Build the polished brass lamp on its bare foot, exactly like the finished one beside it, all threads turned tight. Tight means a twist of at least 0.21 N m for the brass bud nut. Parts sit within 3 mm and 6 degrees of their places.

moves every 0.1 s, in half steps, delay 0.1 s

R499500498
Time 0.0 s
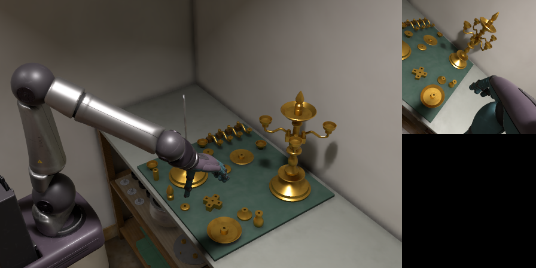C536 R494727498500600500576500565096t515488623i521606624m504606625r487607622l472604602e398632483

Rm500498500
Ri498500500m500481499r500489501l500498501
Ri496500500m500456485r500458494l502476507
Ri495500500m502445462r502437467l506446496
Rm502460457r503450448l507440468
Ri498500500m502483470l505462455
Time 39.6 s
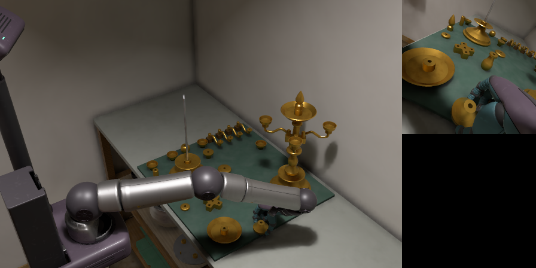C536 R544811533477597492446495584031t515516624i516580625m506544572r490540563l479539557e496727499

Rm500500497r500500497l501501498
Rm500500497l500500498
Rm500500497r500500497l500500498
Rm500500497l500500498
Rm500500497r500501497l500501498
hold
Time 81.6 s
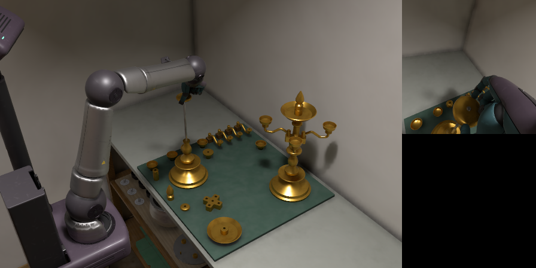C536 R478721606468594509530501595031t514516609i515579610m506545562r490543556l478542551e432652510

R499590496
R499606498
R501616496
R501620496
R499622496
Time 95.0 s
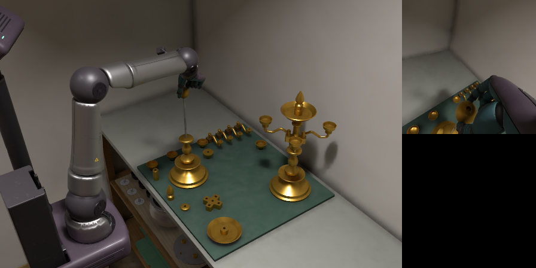C536 R478713606471595513546502589022t516521624i515570625m507546563r490543556l478542551e422650511

R499524496
R499540498
R499550498
R499566498
R499582496t500516497
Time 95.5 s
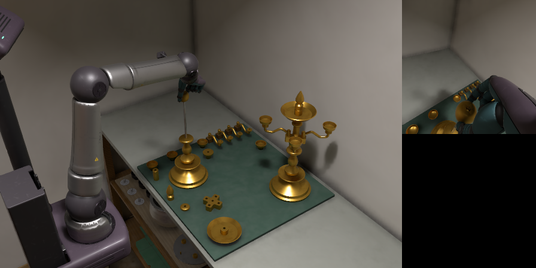C536 R478718607471595513546501589022t516521624i515570625m507546563r490543556l478542551e422651512

R499598496
R499610496
R501614497
R499616498
R499608496
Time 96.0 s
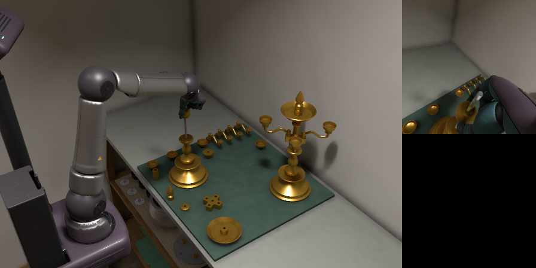C536 R478738607471595513546502589022t515521625i515570625m507546563r490543556l478542551e426653517

R499596496
R499574496
R499552496
R499534496e512510515
R499524496
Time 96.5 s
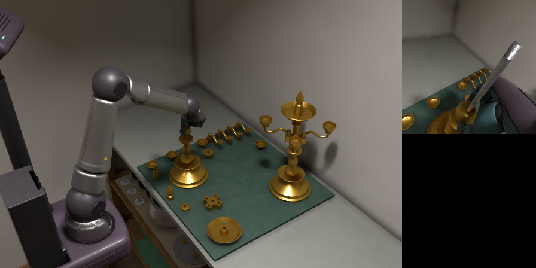C536 R478756607471595513546502589022t515521625i515570625m507546563r490543556l478542551e433656522

R499516496
hold
Rt503516496
hold
hold
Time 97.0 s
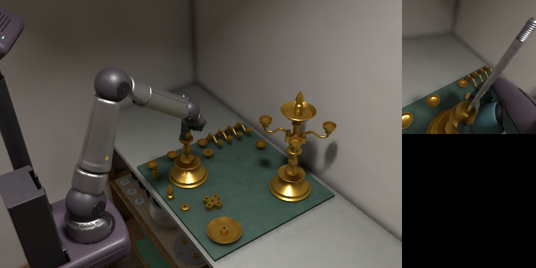C536 R478759607471595514546501589022t515521624i515570625m507546563r490543556l478542551e434657523

Rt501508499i501493499
Rt499500500i500500501
Rt499498500i500502500
R499500498t499496500i500504500
Rt500493500i500507499m500499503r500499502l500499501
Rt500495500i500507500m500499506r500499504l500500503
Rt500498500l500499503
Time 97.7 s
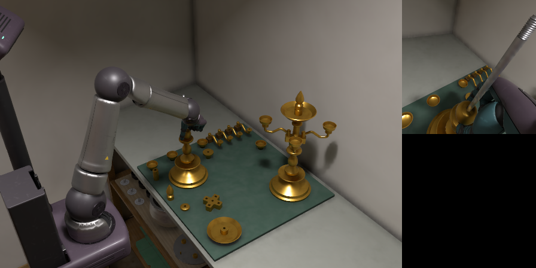C536 R478760607471595513546501589029t515516624i515575625m507545563r490542557l478542551e434658523

Rm500500506r500499506l501498506
Rm500499505r500499505
Rm500499505r500499505
R508490493r500500502l500500502
R522478484r500500501
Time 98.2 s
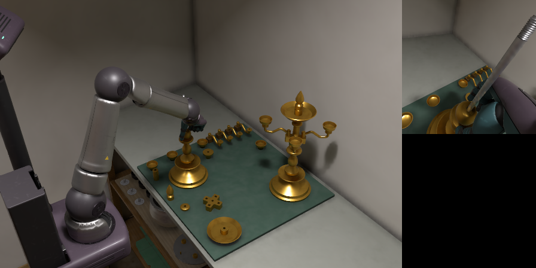C536 R478760607471595514546501589032t515514624i515579625m507543573r490540565l479539558e434658523

R541464473
R558456460500496500500
R567470449502488499500
R566502436502476499500
R561542421501462497500
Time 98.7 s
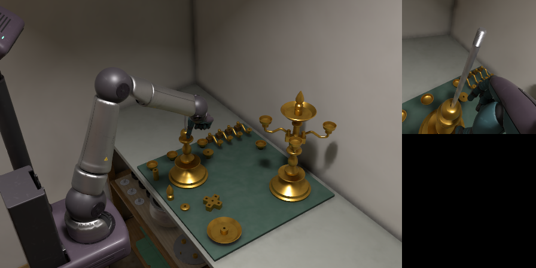C536 R486754602471595513544501590032t515514624i515579625m507543574r490540566l478539559e436657521

R559578409499450498500
R558600401502442499500e608560506
R559614396502438499500
R558618394503438501500
R556618395502438499500
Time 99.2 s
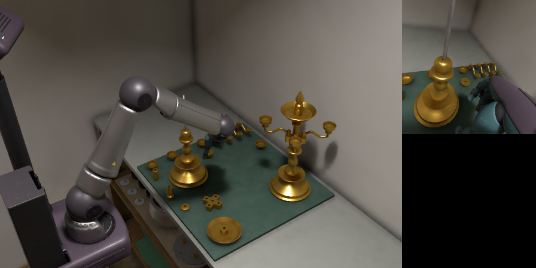C536 R498768585469595504514501599032t515514624i515579625m507543574r490540566l478539559e453665521

R544618404502444499500
R527620420502454499500
R510610444502468499500e563576505
R494592466
R491564480500492500500
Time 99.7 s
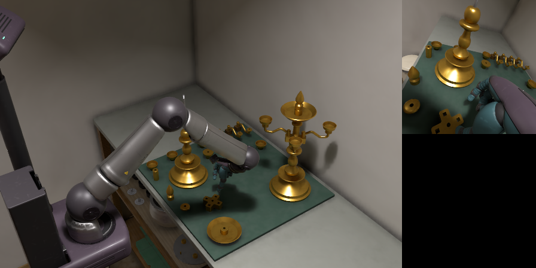C536 R506791568470595494478499598032t515514624i515579625m507543574r490540566l478539559e472682521

hold
R494514496
hold
hold
hold
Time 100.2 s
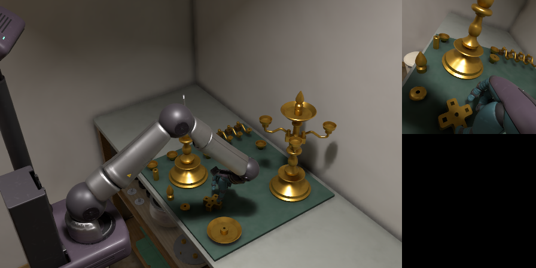C536 R505800565470595493475499597032t515514624i515579625m507543574r490540566l478539559e475687521

hold
R495514498
R490528495
R485540495
R485542493499500498500
R487538494
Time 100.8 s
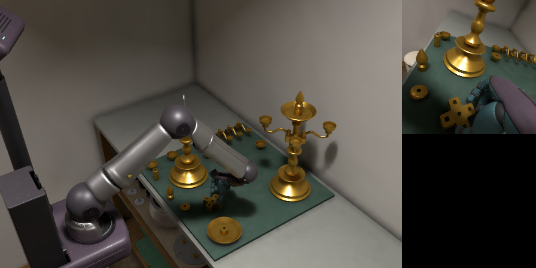C536 R504803565470595493475499597032t515514624i515579625m507543574r490540566l478539559e476689522

R489532493
R492518496500500500500
hold
R497502499
hold
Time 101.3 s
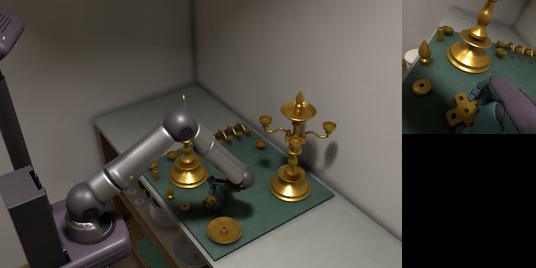C536 R502809564470595492475500597032t515514624i515579625m507543574r490540566l478539559e478691522

R499500498
hold
Rt500505500i500495500
hold
Rt500505500i500495500
Rt500504500i500495500
Rt500504500i500495500
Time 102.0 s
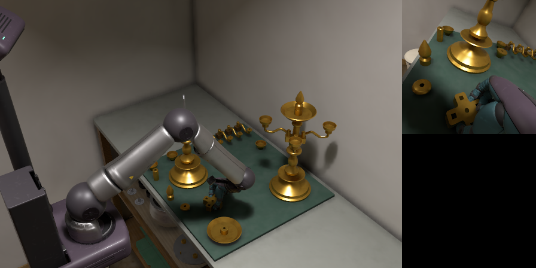C536 R502809564470595492474500597026t515518624i515575625m507543574r490540566l478539559e478691522

Rt500499500i500495500
Rt500503499i500496499
Rt500510498i501490498m500500498r500500498l501500498
Rt501518496i502485496m500500497r500500497
Rt501519496i502483496m500500497l501500497
Rt501516497i502485496m500500497r500500497
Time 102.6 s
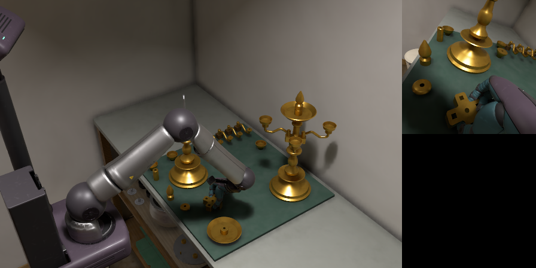C536 R502809564470595492474500597021t515521624i515570625m507543572r490540563l479539558e478691522

Rt500508499i501491499m500500497r500500497l501500498
Rm500500497l500500498
Ri501491498m500500497r500500497l500500498
Rm500500497l500500498
hold
Rt500509498m500500497r500501498l500501498
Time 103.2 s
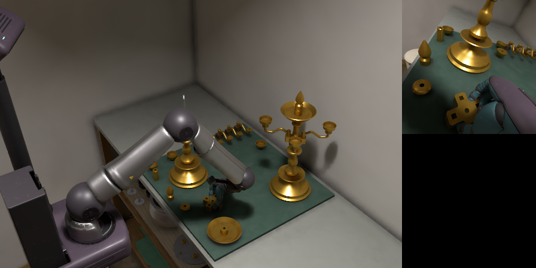C536 R502809564470595492475500597021t515521624i515570625m507544566r490540559l479539553e478691522

hold
R499494498
R499488498t500509499m500501499r500501499l500501499
R499472498
R496452501t502512498i501489498m500501499r499501499l500501499
R493424505t502514497i501487497r499501499e466452501
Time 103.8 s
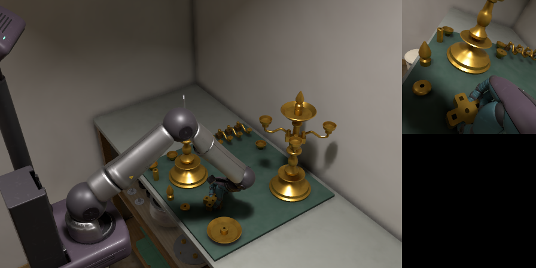C536 R502808564470595492475500597022t514521624i515571625m507544563r490542557l478541551e478691522

R487396511500498500500t502516497i501485497
R480368520t502517496i502483495
R474350528500496500500t503519496i503481495r500501500
R469338532t502520495i503480494
R466334535
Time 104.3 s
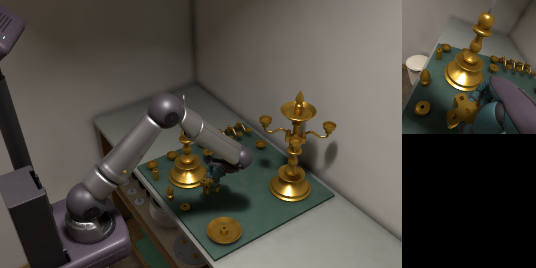C536 R499786568471595492473500596021t515522624i515570625m507545563r490543556l478542551e468678521

R467332537t502520495e417428487
R467332537500502500500e419436486
R469332539500506500500e420444484
R471332538500510500500e425450480
R472332540501516502500
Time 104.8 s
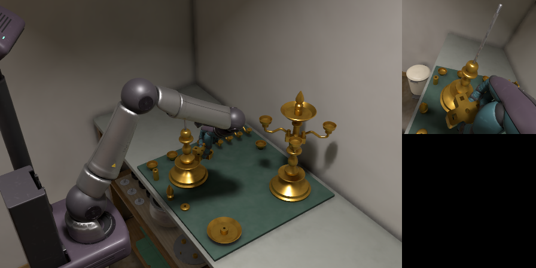C536 R493754576471595492474500597021t515522624i514570625m507545563r490543556l478542551e452663517

R470334542501520502500
R469338549501524502500
R468342558500528500500
R462354573500532500500
R459368587500536500500
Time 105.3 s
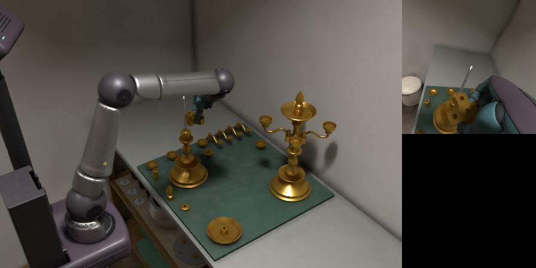C536 R487722586470595496489500599021t515522624i514570625m507545563r490543556l478542551e439655513

R456394592501536502500
R459418589500534500500
R467452573502528499500
R474482558502522499500
R483510536
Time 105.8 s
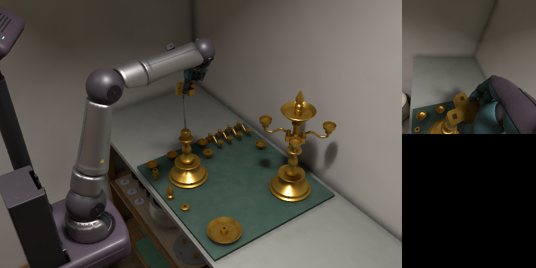C536 R480705603470595503511501599021t515522624i514570625m507545563r490543556l478542551e431653513

R492526518
R496524506
hold
hold
hold
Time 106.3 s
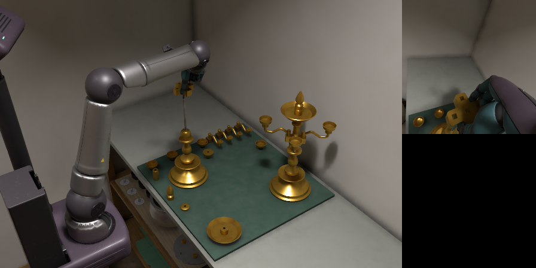C536 R478709607470595505515500599021t515522624i514570625m507545563r490543556l478542551e430653515

hold
hold
R501496496
R500496494
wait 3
R500504494502502499500
R500512494503502497500
R497516492
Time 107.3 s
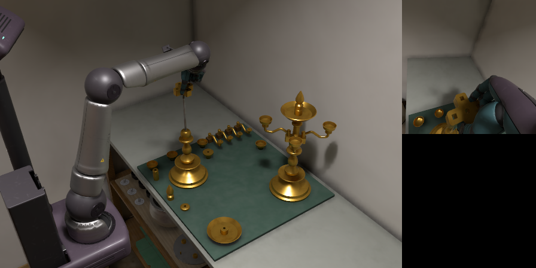C536 R478710607470595505516500599021t515522624i514570625m507545563r490543556l478542551e430653514

R498514494
R499514496
R501512497
R501508496
hold
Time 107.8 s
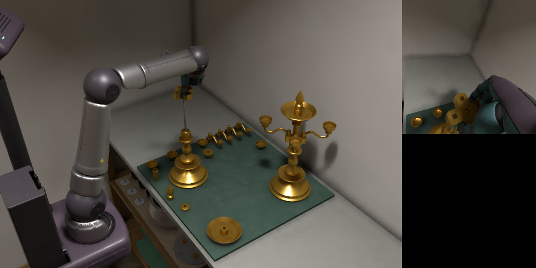C536 R478713607471596506516499599021t515522624i514570625m507545563r490543556l478542551e430653514

hold
R499496496
hold
hold
R499510496
R499524496
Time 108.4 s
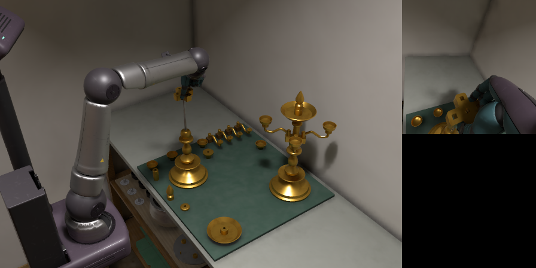C536 R478714607471596506516499599021t515522624i514570625m507545563r490543556l478542551e430653514

R499538496
R501546497
R501564496
R501580496e513508519
R499598496e517512524
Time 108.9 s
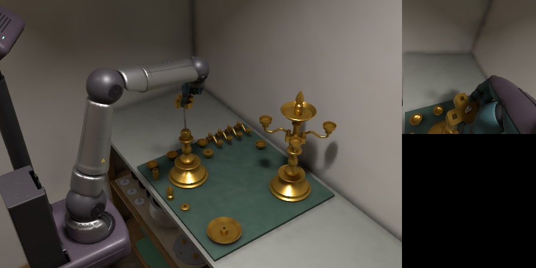C536 R478724607471595506516499599021t515522624i514570625m507545563r490543556l478542551e431654515

R499608496
R499606496t501520495
R499594496
R499572496
R499552496
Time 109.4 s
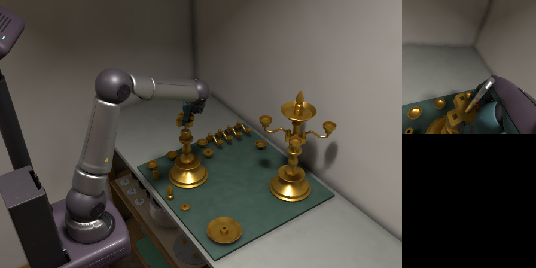C536 R478744607471595506516499599021t514522624i514570625m507545563r490543556l478542551e435656519

R501534496
R501524496
R501514496
hold
hold
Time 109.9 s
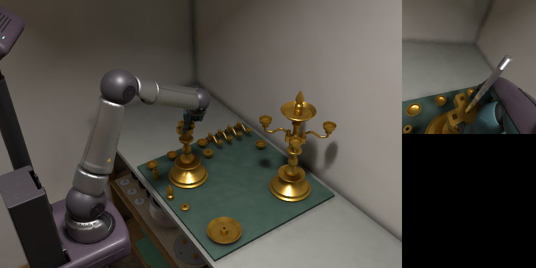C536 R478751607471595506516499599020t514522624i514570625m507545563r490543556l478542551e438658521

R499498496
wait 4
R499500496t501510498i502490498
Rt500499500i500499500
Rt500498500i500502500
Rt500496500i500504500
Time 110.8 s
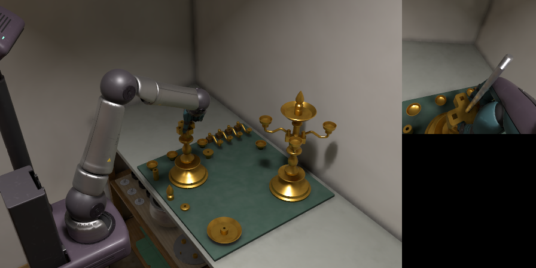C536 R478751607471596506516499599022t514521624i515571625m507545563r490543556l478542551e438658521

Rt500494500i500507500m500499503r500499502l500499501
Rt501494500i501507500m500499507r500500504l501497503
Rt501497500i501504500m500498507r500499504l501498505
Ri500501500m500500506
Rt500501500i500499500m500500505r500497504l500500502
